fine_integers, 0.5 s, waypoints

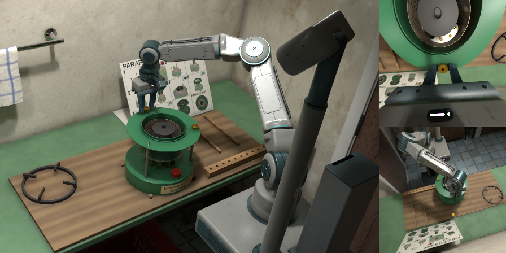R 619 131 244, 0 0 -100, -3 100 0, 32. Base. Camera -630 977 1253, 62 -53 -58, -58 -81 12
61906,13067,24371,495,-31363,-37,3237,0,0,0

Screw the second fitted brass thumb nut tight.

61882,13048,24376,10941,-29432,-76,3237,1,0,-4
